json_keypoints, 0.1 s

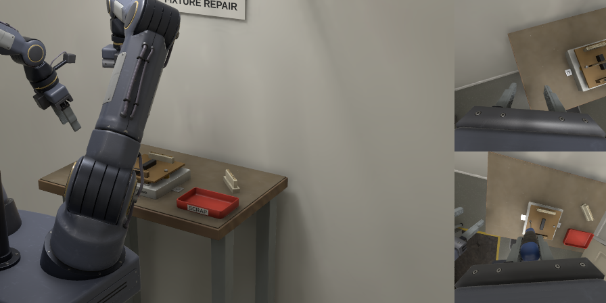R 475 55 220, 0 0 -100, 31 -95 0, 29. L 462 244 121, 40 -15 -90, -37 -93 -1, 58. Base. Camera -914 -1062 769, 80 48 -37, 52 -86 0
{"right": {"points": [475.6, 55.0, 339.5, 467.5, 78.3, 219.6, 482.5, 31.6, 219.5]}, "left": {"points": [414.7, 262.8, 229.4, 447.9, 208.2, 120.7, 476.9, 280.2, 121.1]}, "base": [0.0, 0.0, 0.000]}

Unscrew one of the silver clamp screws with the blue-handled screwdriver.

{"right": {"points": [476.3, 54.8, 339.8, 477.2, 64.8, 219.8, 474.3, 45.0, 219.8]}, "left": {"points": [414.8, 263.1, 229.1, 448.0, 208.5, 120.4, 476.9, 280.5, 120.7]}, "base": [-0.1, 0.0, 0.000]}
